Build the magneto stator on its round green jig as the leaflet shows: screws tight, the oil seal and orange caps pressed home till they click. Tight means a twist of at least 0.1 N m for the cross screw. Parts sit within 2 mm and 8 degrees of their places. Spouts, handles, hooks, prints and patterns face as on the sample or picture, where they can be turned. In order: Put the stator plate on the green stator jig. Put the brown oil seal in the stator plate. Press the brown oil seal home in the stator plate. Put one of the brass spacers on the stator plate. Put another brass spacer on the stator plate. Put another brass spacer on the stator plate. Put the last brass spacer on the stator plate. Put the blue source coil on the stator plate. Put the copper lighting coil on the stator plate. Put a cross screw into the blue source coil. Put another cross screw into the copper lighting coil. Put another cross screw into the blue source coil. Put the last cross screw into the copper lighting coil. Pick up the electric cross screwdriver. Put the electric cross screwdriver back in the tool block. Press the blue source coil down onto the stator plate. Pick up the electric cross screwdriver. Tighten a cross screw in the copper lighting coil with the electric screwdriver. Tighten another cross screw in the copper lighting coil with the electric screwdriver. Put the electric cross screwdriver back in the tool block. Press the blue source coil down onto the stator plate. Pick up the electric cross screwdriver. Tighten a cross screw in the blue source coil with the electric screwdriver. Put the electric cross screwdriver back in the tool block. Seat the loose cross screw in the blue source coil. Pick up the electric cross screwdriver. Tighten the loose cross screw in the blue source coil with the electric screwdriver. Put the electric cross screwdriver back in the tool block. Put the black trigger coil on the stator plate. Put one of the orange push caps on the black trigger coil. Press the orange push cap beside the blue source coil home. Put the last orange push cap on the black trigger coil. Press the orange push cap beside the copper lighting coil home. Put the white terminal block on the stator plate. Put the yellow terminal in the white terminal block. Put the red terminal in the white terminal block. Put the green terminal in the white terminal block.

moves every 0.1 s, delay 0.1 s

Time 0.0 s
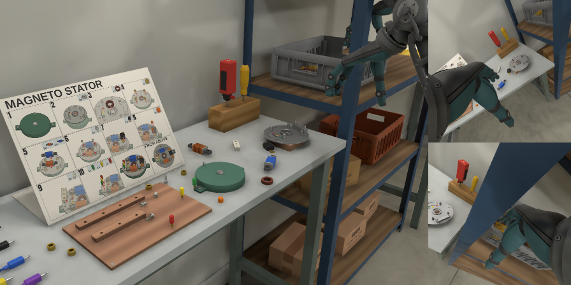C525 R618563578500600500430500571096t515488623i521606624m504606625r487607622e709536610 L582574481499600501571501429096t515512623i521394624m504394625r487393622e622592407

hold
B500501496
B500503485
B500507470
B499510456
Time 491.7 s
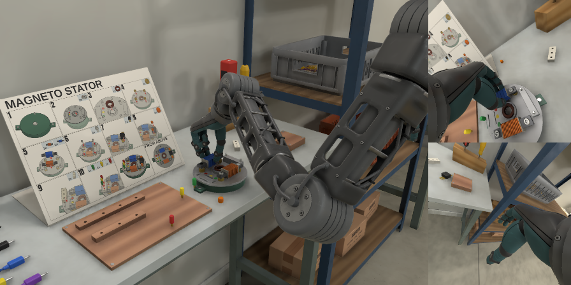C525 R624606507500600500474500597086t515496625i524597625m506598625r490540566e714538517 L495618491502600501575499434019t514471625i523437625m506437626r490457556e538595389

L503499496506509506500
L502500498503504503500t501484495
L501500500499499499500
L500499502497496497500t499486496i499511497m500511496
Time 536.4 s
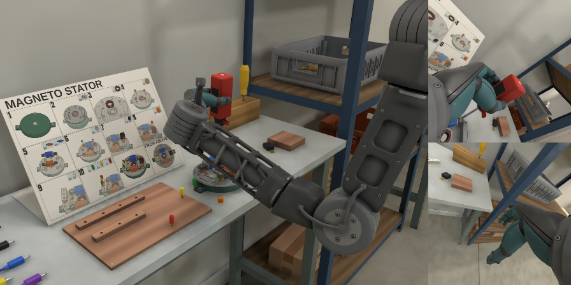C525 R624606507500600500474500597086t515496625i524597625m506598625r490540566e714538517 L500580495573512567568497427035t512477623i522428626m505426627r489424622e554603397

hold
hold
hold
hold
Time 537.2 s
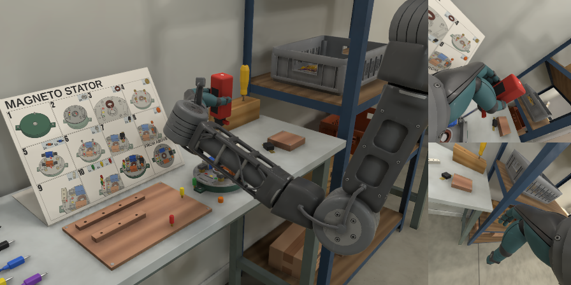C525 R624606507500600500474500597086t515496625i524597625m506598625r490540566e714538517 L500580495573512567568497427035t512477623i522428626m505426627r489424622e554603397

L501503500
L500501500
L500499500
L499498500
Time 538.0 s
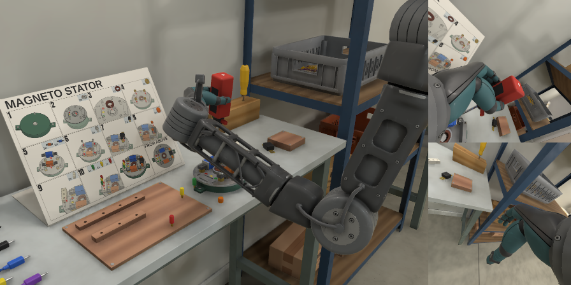C525 R624606507500600500474500597086t515496625i524597625m506598625r490540566e714538517 L500578495573512567568496427035t507477623i521428626m505425627r488422622e553603397

hold
Lt509457480r500508498
hold
Lt510457480
hold
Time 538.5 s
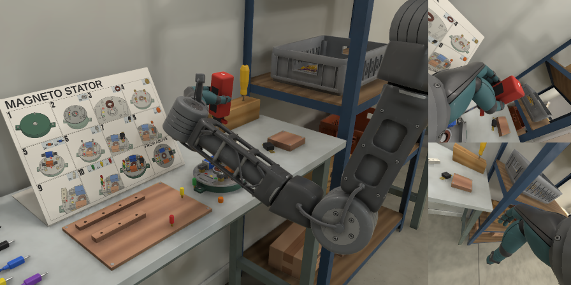C525 R624606507500600500474500597086t515496625i524597625m506598625r490540566e714538517 L500578495573512567568496427035t507477623i521428626m505425627r488422622e553603397

hold
L500499500500500499500t510456480r500507499
L500498500499500499500
L499497500498500498500
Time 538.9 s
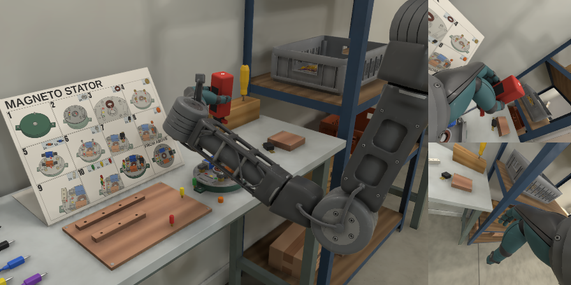C525 R624606507500600500474500597086t515496625i524597625m506598625r490540566e714538517 L500578495573511567568496427035t509477623i521428626m505425627r488423622e553603397

L499498500497500497500
L499499500496500496500t510456479
L500500500497500496500
L500500501498500497500
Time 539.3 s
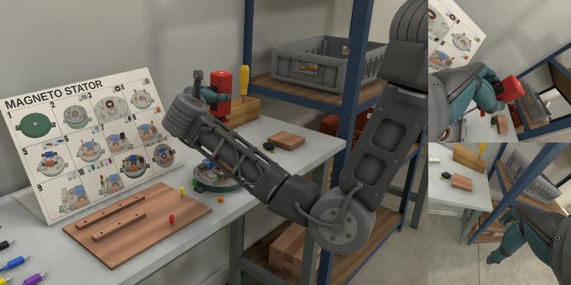C525 R624606507500600500474500597086t515496625i524597625m506598625r490540566e714538517 L500578495574511566567489427035t510477623i521427626m505425627r488423622e551602396

L499500501498500498500
hold
hold
hold
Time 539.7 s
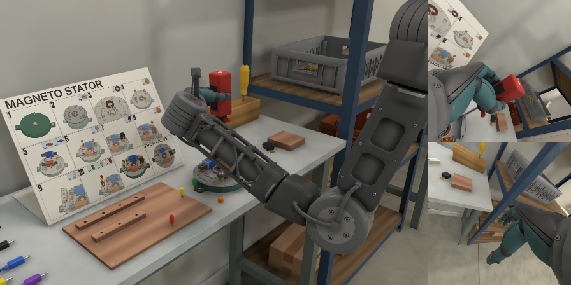C525 R624606507500600500474500597086t515496625i524597625m506598625r490540566e714538517 L500578495574511566567486427035t511477623i521427626m505425627r488423622e550602396

hold
L500499500
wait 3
L500500500501500501500
hold
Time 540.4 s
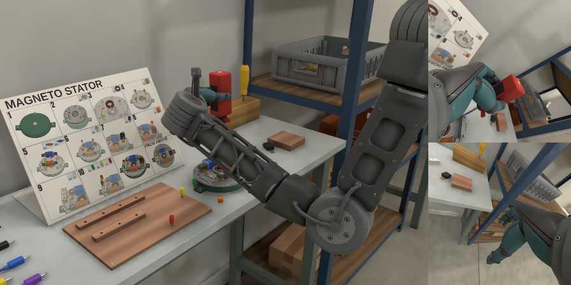C525 R624606507500600500474500597086t515496625i524597625m506598625r490540566e714538517 L500578495574511566567486427035t511477623i521427626m505425627r488423622e551602396

L500499500501500501500t510456479m500516495
L499499500502500501500
L499499500502500502500
L500500500502500502500
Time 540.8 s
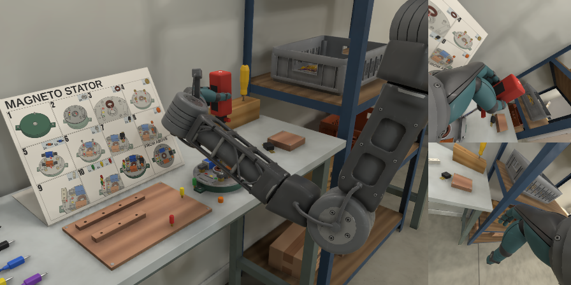C525 R624606507500600500474500597086t515496625i524597625m506598625r490540566e714538517 L500578495574511566567489427035t513477623i521427626m504426626r488424622e551602397

L500500500502500501500
hold
L500499500501500501500
hold
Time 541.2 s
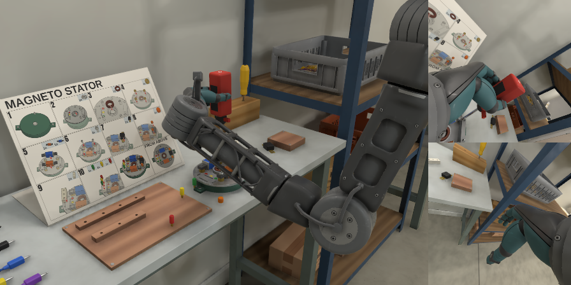C525 R624606507500600500474500597086t515496625i524597625m506598625r490540566e714538517 L500578495574510567568492427035t513477623i521427626m504426626r488424622e552603397

hold
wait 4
Lt506456479i499528491m500515496
hold
hold
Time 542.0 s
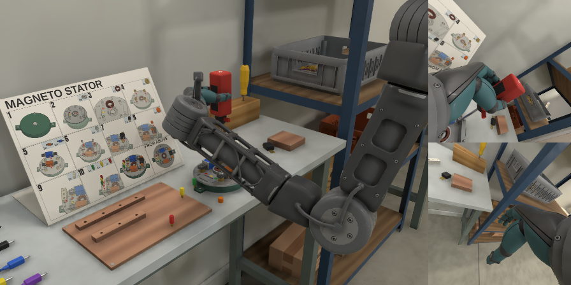C525 R624606507500600500474500597086t515496625i524597625m506598625r490540566e714538517 L500578495574511567568492427035t512477623i520427626m504426627r488424622e552603397

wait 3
Lt506459482i499526492m501514496
Lt505460483i499525493
Lt505462484i500524493m501513496
Lt505463485i501523494r500504500
Lm500513497
Lt505464486i500522494m500512497
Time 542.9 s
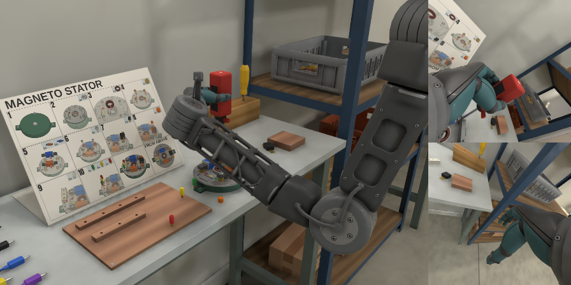C525 R624606507500600500474500597086t515496625i524597625m506598625r490540566e714538517 L500578495574511567568492427036t512477623i521427626m505425627r488424622e552603397

hold
Lr501506499
Lt505465487
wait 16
L499500500
L499500500501500501500
L500500500
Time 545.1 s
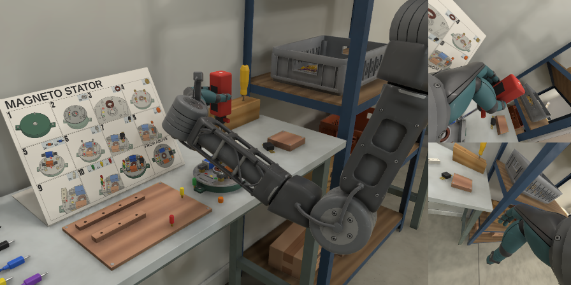C525 R624606507500600500474500597086t515496625i524597625m506598625r490540566e714538517 L500578495574511567568493427036t511477623i521427626m504425627r488424622e552603397

L500500500501500501500
hold
L499500500
L499500500501500500500
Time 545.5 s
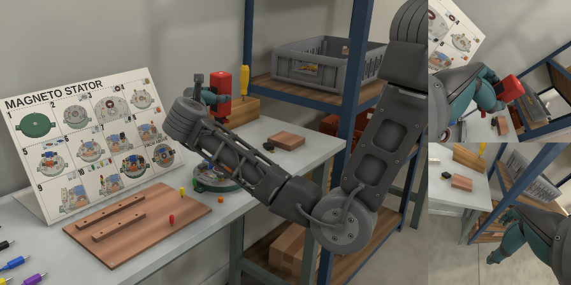C525 R624606507500600500474500597086t515496625i524597625m506598625r490540566e714538517 L500578495574511567568494427036t511477623i521427626m504425627r488424622e552603397

hold
hold
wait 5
L500500500
L500501500
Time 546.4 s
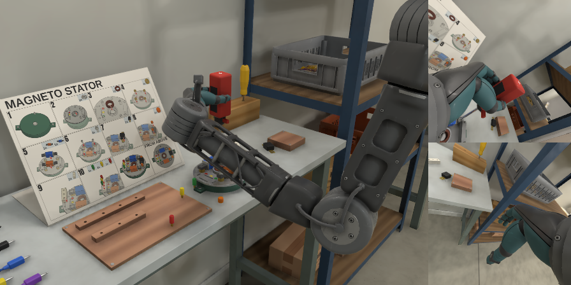C525 R624606507500600500474500597086t515496625i524597625m506598625r490540566e714538517 L500578495574510567568495427036t511477623i521427626m504425627r488424622e553603397

L501502500
L500502500
L500502500
hold
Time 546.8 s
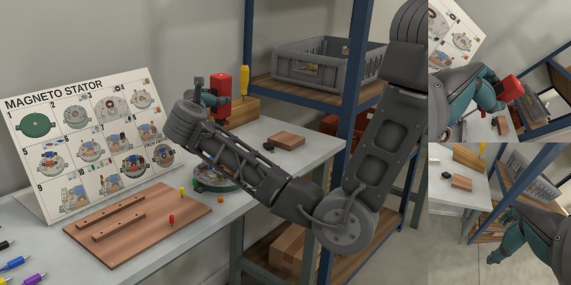C525 R624606507500600500474500597086t515496625i524597625m506598625r490540566e714538517 L500580495574510567568495427036t511477623i521427626m504425627r488424622e553603397

L500501500
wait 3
Lt506458481i499526492m500515496r500506499
L500501500t507456479i499527491
L500503500m501516495
L501505500r500507499
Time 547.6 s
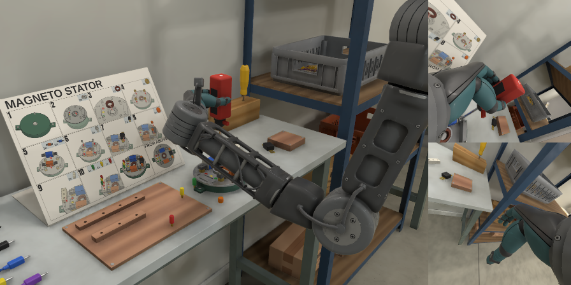C525 R624606507500600500474500597086t515496625i524597625m506598625r490540566e714538517 L500580495573510567568495427035t511477623i520427626m504425627r488424622e554603397

hold
L502505499499500500500
L501505499
L501505499
